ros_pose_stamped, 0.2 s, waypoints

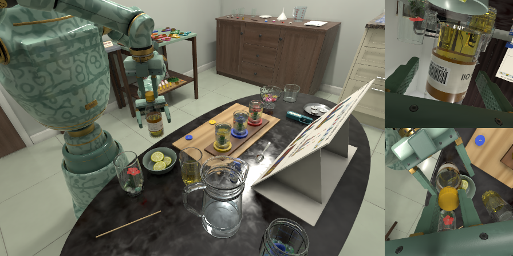R 478 13 984, 0 0 -100, 89 46 0, 29. L 483 8 880, 70 -70 -13, 71 70 0, 90. Base. Camera 931 -473 1300, -42 70 -58, 87 49 -5
right_pose: {position: {x: 0.4781, y: 0.0125, z: 0.9844}, orientation: {x: -0.518, y: -0.856, z: 0.000, w: 0.002}}
right_gripper: {position: 0.0292}
left_pose: {position: {x: 0.4825, y: 0.0082, z: 0.8802}, orientation: {x: 0.289, y: 0.695, z: -0.254, w: 0.607}}
left_gripper: {position: 0.0898}
base: {forward: 0.0000, left: 0.0000, turn_left: 0.000}

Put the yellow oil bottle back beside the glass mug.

right_pose: {position: {x: 0.4780, y: 0.0125, z: 0.9850}, orientation: {x: -0.516, y: -0.856, z: 0.000, w: 0.002}}
right_gripper: {position: 0.0000}
left_pose: {position: {x: 0.4678, y: 0.0235, z: 0.8832}, orientation: {x: 0.288, y: 0.696, z: -0.253, w: 0.607}}
base: {forward: 0.0001, left: 0.0000, turn_left: 0.000}
